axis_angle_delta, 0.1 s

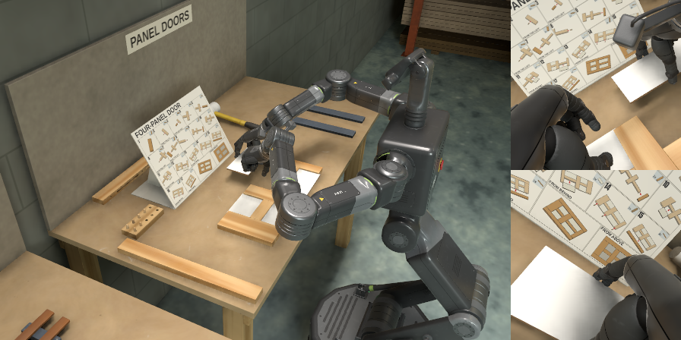R 576 17 63, 2 3 -100, 100 -2 2, 87, tips 15 -3 125, 24 99 126, 7 98 126, -10 43 56, -22 41 51. L 458 186 144, 0 -22 -98, -99 10 -2, 17, tips 15 -24 124, 15 -69 125, 6 -43 74, -10 -41 66, -22 -39 59. Base. Camera -138 1437 1100, 36 -74 -57, -90 -44 1

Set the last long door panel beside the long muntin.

right position: 0.1 1.0 -2.3; rotation: 0.37 -0.10 0.92 1.6; gripper: 7.2; thumb: 0.0 1.2 0.2; index: 0.0 -0.5 0.1; middle: 0.0 -0.9 0.0; ring: 0.0 0.0 0.0; little: 0.0 0.0 0.0
left position: 0.0 0.0 0.0; rotation: 0.95 0.21 -0.25 0.1; gripper: 1.6; thumb: 0.0 0.0 0.0; index: 0.0 0.0 0.0; middle: 0.0 0.0 0.0; ring: 0.0 0.0 0.0; little: 0.0 0.0 0.0
